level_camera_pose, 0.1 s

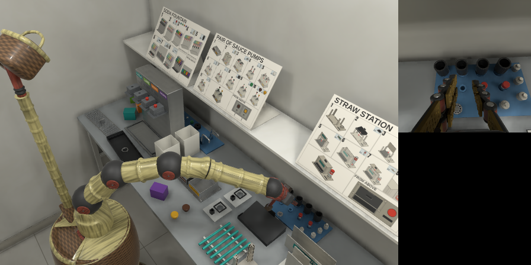R 407 1276 988, 48 79 39, 62 1 -79, 29. Base. Camera 1398, -1 65 76, 100 2 0
R602819497548579539562501421029 B500500500

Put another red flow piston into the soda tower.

R612824491550577539561500421029
